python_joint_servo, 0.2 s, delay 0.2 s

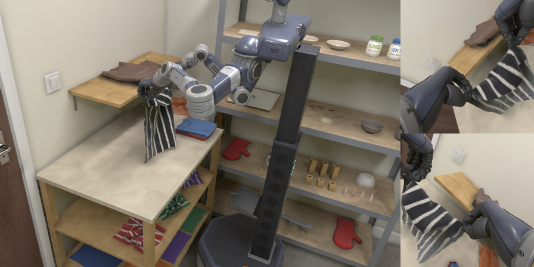R joints -49 33 17 100 -23 -83 11, 511 49 1175, 20 5 -98, 95 22 21, 0, tips 14 41 124, 22 50 125, 6 44 123, -13 47 122, -27 49 109. L joints 74 80 -95 112 56 -45 32, 509 237 1173, 19 -6 -98, -94 29 -20, 0, tips 15 -43 122, 21 -56 125, 5 -56 124, -12 -52 122, -28 -55 109. Torso joints 785. Base. Camera -242 1466 1837, 32 -80 -50, -91 -41 7
right.servo_j([-0.863, 0.571, 0.296, 1.751, -0.397, -1.451, 0.188])
right.gripper.move(0.000)
right.move_thumb(0.014, 0.041, 0.124)
right.move_index(0.022, 0.050, 0.125)
right.move_middle(0.006, 0.044, 0.123)
right.move_ring(-0.013, 0.047, 0.122)
right.move_little(-0.027, 0.049, 0.109)
left.servo_j([1.283, 1.401, -1.660, 1.958, 0.973, -0.786, 0.555])
left.gripper.move(0.000)
left.move_thumb(0.015, -0.043, 0.122)
left.move_index(0.021, -0.056, 0.125)
left.move_middle(0.005, -0.056, 0.124)
left.move_ring(-0.012, -0.052, 0.122)
left.move_little(-0.028, -0.055, 0.109)
torso.move(0.785)
base.move(0.000, 0.000, 0.000)

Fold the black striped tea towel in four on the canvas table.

right.move_thumb(0.020, 0.077, 0.104)
right.move_index(0.018, 0.027, 0.113)
right.move_middle(0.005, 0.037, 0.119)
right.move_ring(-0.013, 0.046, 0.122)
left.move_thumb(0.015, -0.046, 0.121)
left.move_index(0.021, -0.053, 0.123)
left.move_middle(0.004, -0.056, 0.124)
left.move_ring(-0.012, -0.053, 0.122)
left.move_little(-0.027, -0.055, 0.109)
